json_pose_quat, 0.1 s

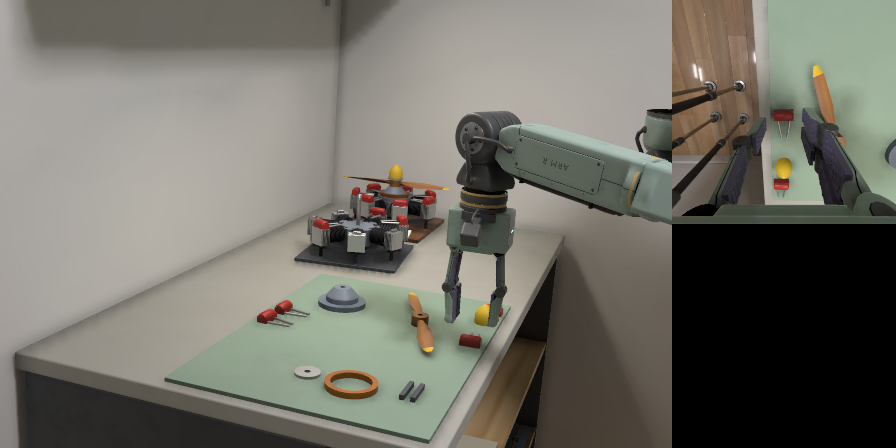R 478 207 60, 0 0 -100, 100 2 0, 45. Base. Camera 260 1296 442, 36 -90 -24, -92 -38 5
{"arm": {"position": [0.478, 0.207, 0.060], "rotation": [0.001, 0.700, 0.714, -0.002], "gripper": 0.045}, "base": [0.000, 0.000, 0.000]}

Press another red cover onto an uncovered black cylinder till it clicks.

{"arm": {"position": [0.478, 0.207, 0.039], "rotation": [0.001, 0.690, 0.723, -0.002]}}
